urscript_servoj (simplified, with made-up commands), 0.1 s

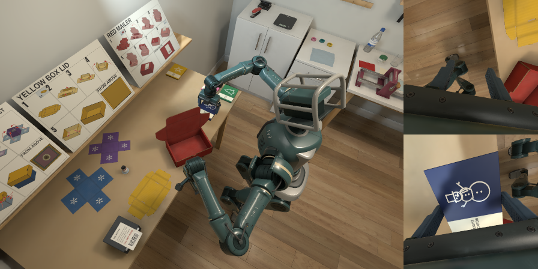R joints 102 26 -98 88 -80 88 -28, 495 -95 933, 0 -1 -100, -100 1 0, 106. L joints 138 87 -121 123 -79 104 -84, 326 385 973, 0 1 -100, 87 -50 -1, 60. Torso joints 317. Base. Camera 168 716 1957, 22 -51 -83, -88 -48 6
right: servoj([1.7764, 0.4485, -1.7067, 1.5293, -1.3883, 1.5424, -0.4942])
right: rq_move(9)
left: servoj([2.4058, 1.5236, -2.1093, 2.1393, -1.3874, 1.8080, -1.4705])
left: rq_move(116)
set_torso([0.317])
set_base([0.000, 0.000, 0.0000])

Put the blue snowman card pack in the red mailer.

right: servoj([1.7573, 0.2808, -1.6926, 1.4346, -1.3879, 1.5316, -0.4212])
right: rq_move(18)
left: servoj([2.4056, 1.5250, -2.1094, 2.1397, -1.3875, 1.8077, -1.4711])
set_base([0.000, 0.000, -0.0001])
